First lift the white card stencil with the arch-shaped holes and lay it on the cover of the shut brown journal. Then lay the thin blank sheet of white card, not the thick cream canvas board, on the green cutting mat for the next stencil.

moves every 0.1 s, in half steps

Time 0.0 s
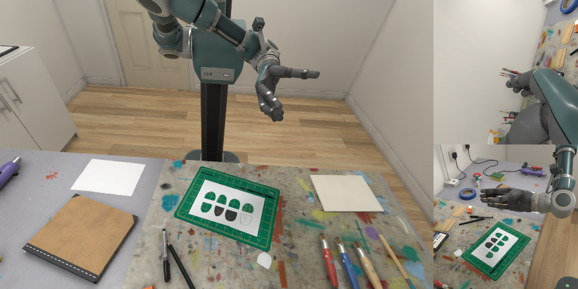C543 R542557352557483420428536441096t515488623i521606624m504606625r487607622l472604602e463521404

R501500503
Rm500498500
Ri498500500m500481499r500489501l500498501
Ri496500500m500456485r500458494l502476507
Ri495500500m502445462r502437467l506446496
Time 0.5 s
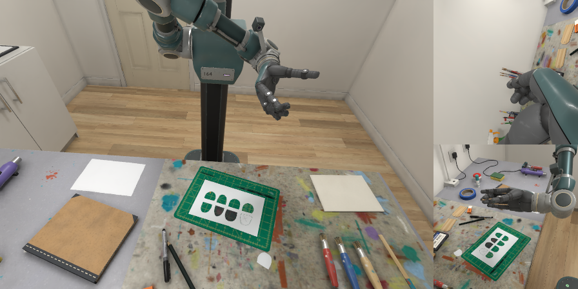C543 R541557352557483420428536441091t515488623i519605624m504583622r487589622l472597606e463521404

Rm502460457r503450448l507439468
Ri498500500m502483470l505462455
Rm501496487l501489465
Rm500499494l500500486
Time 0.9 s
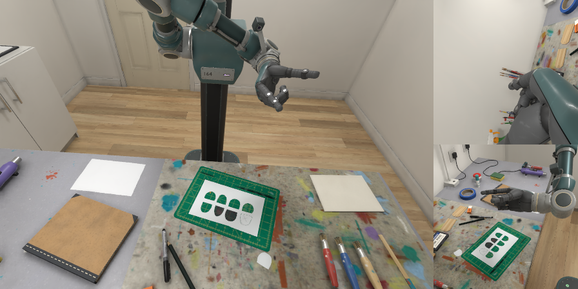C543 R541557352557483420428536441072t515488623i515605624m506544578r490539571l478538564e463521404

Rm500500495r500501495l501500495
Rl501501497
R502504501503500499500r500500498l501500499
R502514501510500499500r500500499l500501499
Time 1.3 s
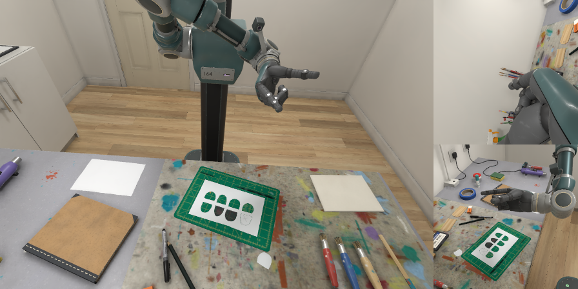C543 R542557352557483420428537441072t515488623i515605624m506544574r490540567l479538561e463521404

R503526499517498496500
R504538500525498494500e489514488
R505548503530496493500e487516487
R506558509539496491500e483520485
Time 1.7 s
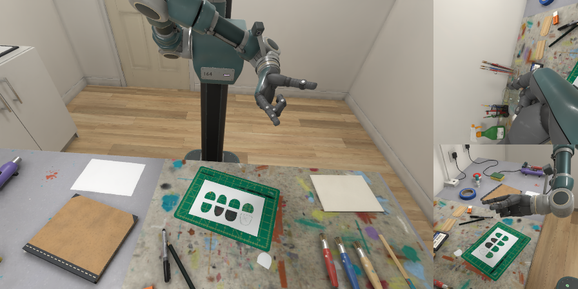C543 R542566352558496419431550448072t515488623i515606624m506544574r490540566l479539560e461524402

R509566512545494488500e479526480
R513572520552494485500e476532478
R519576530557492481500e474536477
R524578541561490477500e471542475
